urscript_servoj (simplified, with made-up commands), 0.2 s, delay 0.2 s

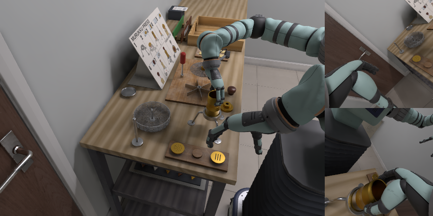R joints 80 54 -62 99 -88 87 95, 441 -83 162, 0 0 -100, -44 90 0, 53, tips 13 4 104, 21 70 105, 5 70 106. L joints 102 103 -61 139 120 -94 92, 381 260 320, 0 0 -100, -100 0 0, 81, tips 13 10 103, 18 -89 104, 3 -90 105. Torso joints 233. Base. Camera 440 589 709, 22 -70 -68, -96 -28 -2
right: servoj([1.3920, 0.9455, -1.0838, 1.7267, -1.5292, 1.5234, 1.6627])
right: rq_move(88)
right: set_thumb([0.013, 0.004, 0.104])
right: set_index([0.021, 0.070, 0.105])
right: set_middle([0.005, 0.070, 0.106])
left: servoj([1.7772, 1.8046, -1.0605, 2.4321, 2.1005, -1.6435, 1.6143])
left: rq_move(0)
left: set_thumb([0.013, 0.010, 0.103])
left: set_index([0.018, -0.089, 0.104])
left: set_middle([0.003, -0.090, 0.105])
set_torso([0.233])
set_base([0.000, 0.000, 0.0000])

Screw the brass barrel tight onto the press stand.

right: servoj([1.6543, 0.7403, -1.3809, 1.4282, -1.5638, 2.0619, 0.5665])
right: rq_move(54)
right: set_thumb([0.013, 0.000, 0.104])
right: set_index([0.021, 0.077, 0.105])
right: set_middle([0.006, 0.078, 0.105])
left: servoj([1.7780, 1.8064, -1.0598, 2.4338, 2.1020, -1.6433, 1.6146])
